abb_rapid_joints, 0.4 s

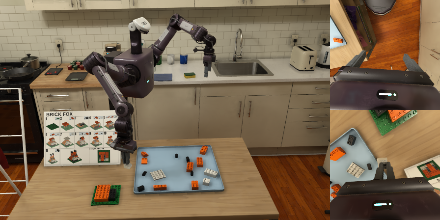R joints 17 127 -61 106 -43 24 4, 229 -609 98, 0 0 -100, -100 6 0, 8. L joints 147 15 -131 88 -74 55 150, 498 117 354, 0 0 -100, 0 100 0, 110. Torso joints 755. Base. Camera 813 -1708 993, -29 85 -44, 95 31 -2
T_ROB_R: MoveAbsJ [17.1,127.3,-61.3,106.1,-43.0,23.8,4.2], vmax, fine, tool0;
T_ROB_R: g_MoveTo 8.5;
T_ROB_L: MoveAbsJ [147.4,15.2,-130.8,88.0,-74.2,54.9,150.0], vmax, fine, tool0;
T_ROB_L: g_MoveTo 110.0;
Set_torso [754.9];
Set_base [0.0,0.0,0.0];

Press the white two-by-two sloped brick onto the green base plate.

T_ROB_R: MoveAbsJ [8.9,122.8,-63.3,88.7,-37.6,32.9,-19.4], vmax, fine, tool0;
T_ROB_R: g_MoveTo 0.4;
